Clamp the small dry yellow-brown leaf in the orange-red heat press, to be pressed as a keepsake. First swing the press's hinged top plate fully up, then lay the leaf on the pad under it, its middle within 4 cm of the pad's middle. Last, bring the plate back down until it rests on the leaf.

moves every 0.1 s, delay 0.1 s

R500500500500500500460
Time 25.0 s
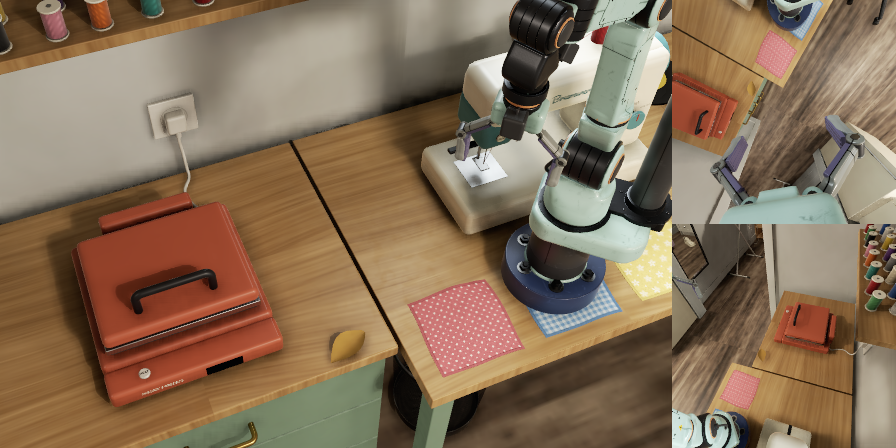C550 R547667410500600500593500463092e589641458

R493504500500497501460
R483510501499493501460
R468518502498488503460
R456526502498483504460
R447531504499479506476
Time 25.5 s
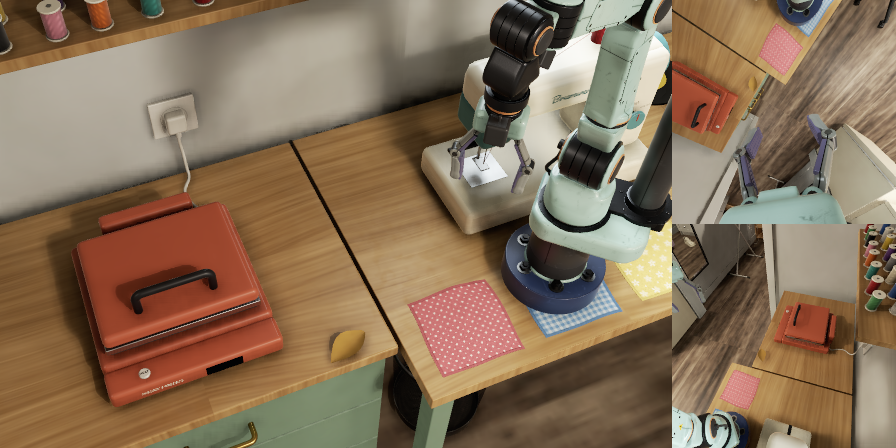C550 R541671410498600498596501472053e588641457

R444535505500478507500
R443537508501478509500
R444538509503478510500
R445539511504479512500
R446540512506480513500
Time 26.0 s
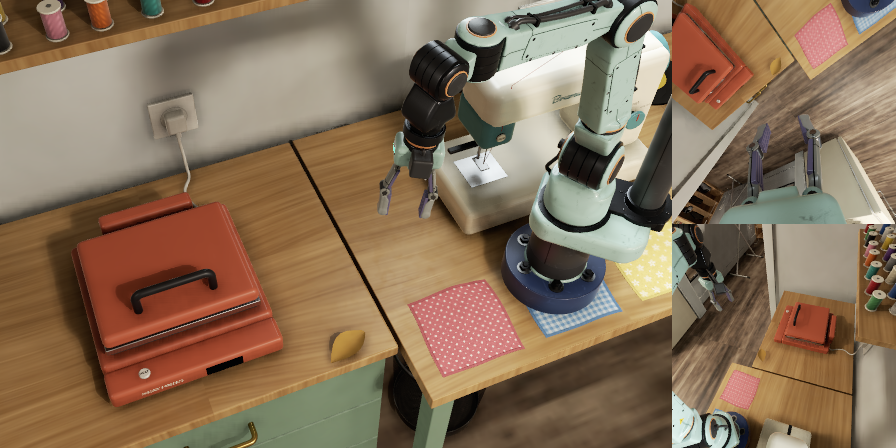C550 R518686412488599497599512503038e581643451

R448540513507481514500
R451540514509482515500
R454539515509483515500
R457538516510484516500
R459537517510485516500
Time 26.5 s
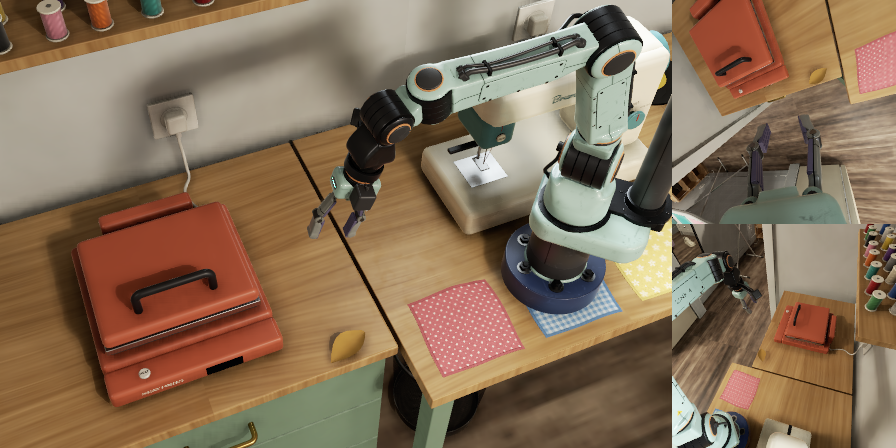C550 R497703417469595501591529530038e576646441

R462536517511485517500
R464534517511486517500
R467533516511486518500
R469531516511487518500
R471529516512487518500
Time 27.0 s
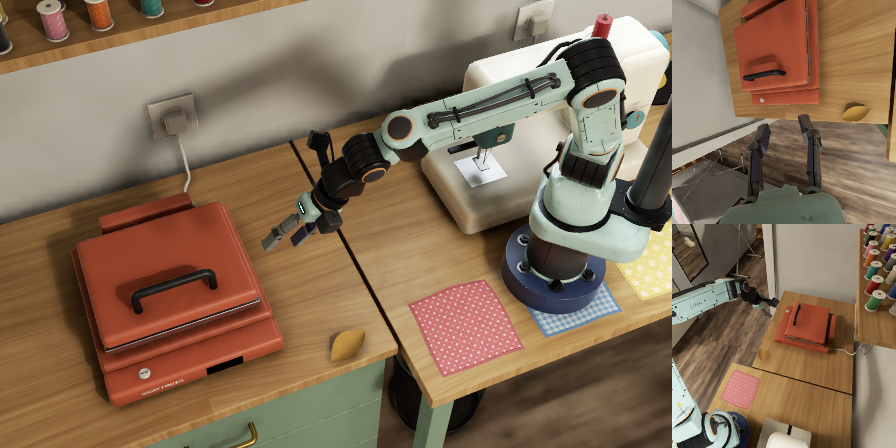C550 R481717424446584506573543553038e571650432

R473527516512488517500
R475526515512487517500
R477524514511487517500
R479522513511487517500
R481520512512487517500
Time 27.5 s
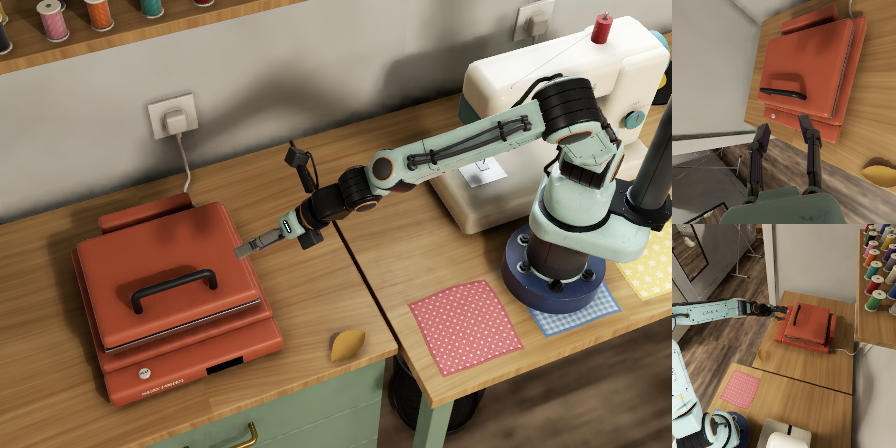C550 R469729430426567506549549572038e564657424

R482519512512487517500
R484518511512487517500
R485516511512487516500
R487515509512487516500
R488513509512487516500
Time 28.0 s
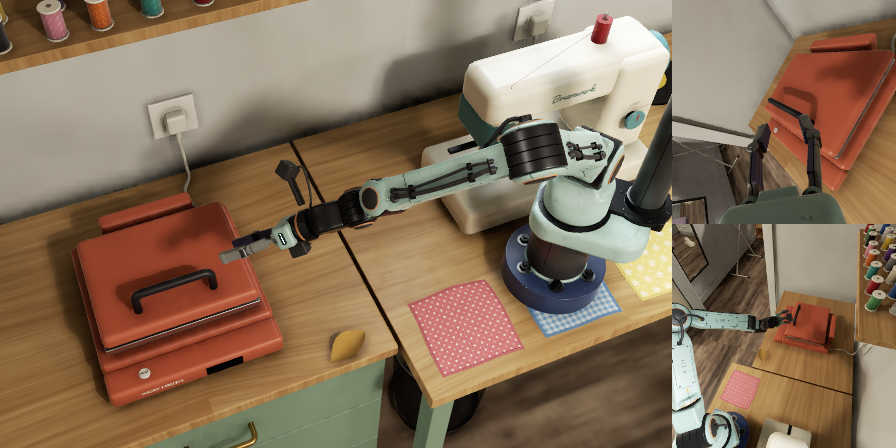C550 R462736434411546500523544587038e556668418

R489512507512486516500
R490511507512486515500
R491511505512485515500
R492510505512485515500
R493510504512485515500
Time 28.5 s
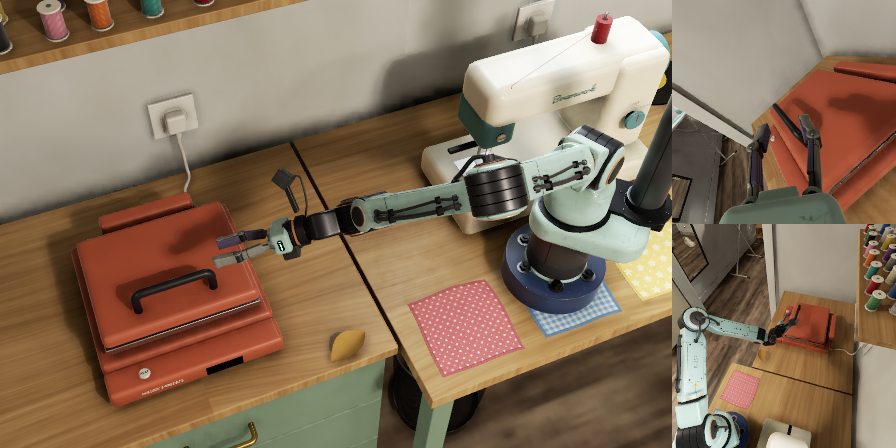C550 R457741437404526487495531595038e547681415

R493510502513485514500
R494511501513486514500
R494513500513485514500
R495513499511486512500
R495513499510488510500
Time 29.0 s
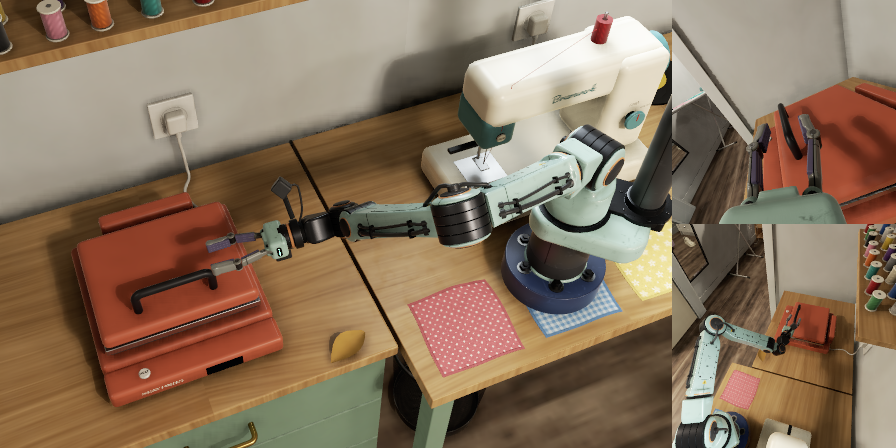C550 R454746438405509469470510595038e538695416

R497510499507492507500
hold
hold
R500500500500499501500
hold
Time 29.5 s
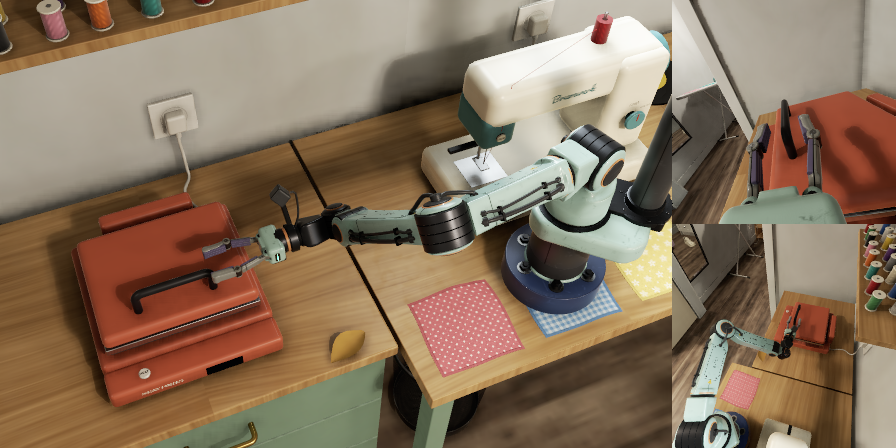C550 R454749437408504461461500592038e534703419

hold
hold
R498507499
R496513498
R495518497
R496517497
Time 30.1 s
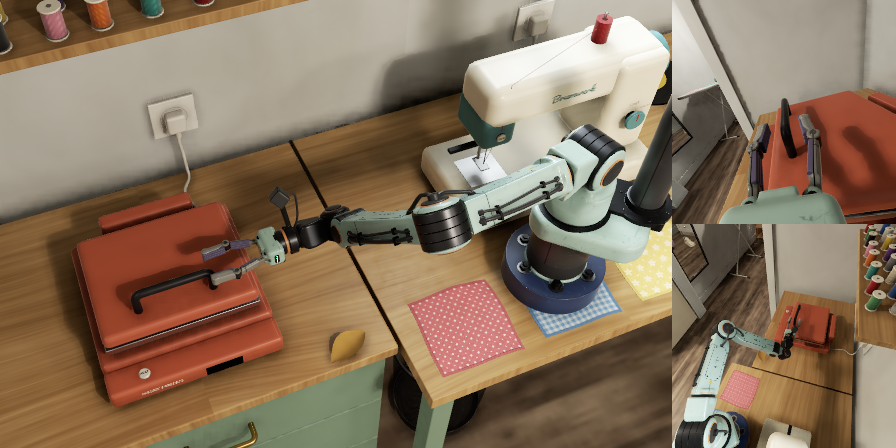C550 R453751437408503460460500592038e533704420

R497514498
R498509499
hold
hold
hold
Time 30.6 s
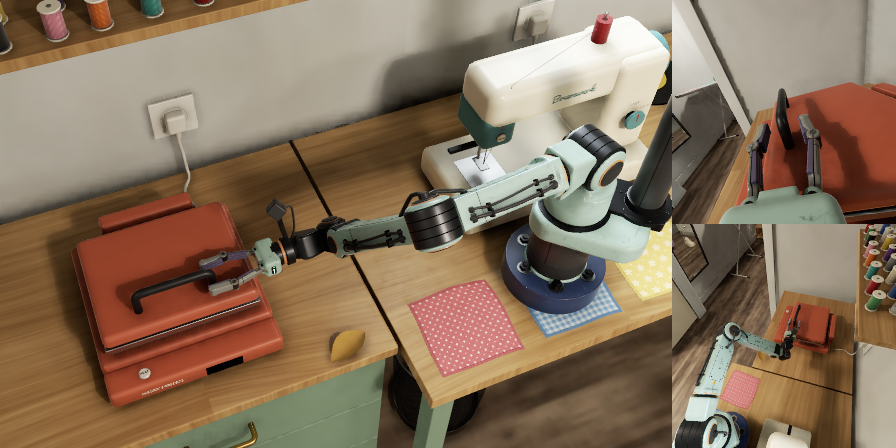C550 R452756436408503460460500592038e531706422

R500500500500500500462
hold
hold
hold
hold
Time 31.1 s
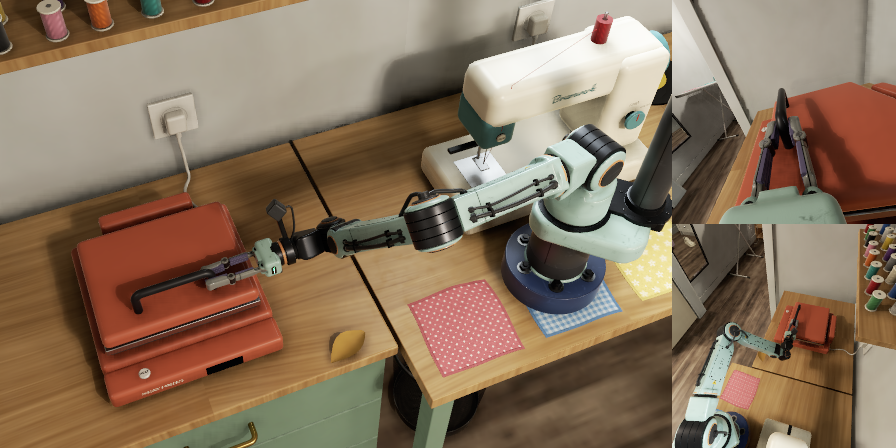C550 R452756436408503460460500592013e531706422

hold
R500496501498500499500
R499490502494500498500
R498480505489500496500
R497471509483500494500
R495466512480500492500
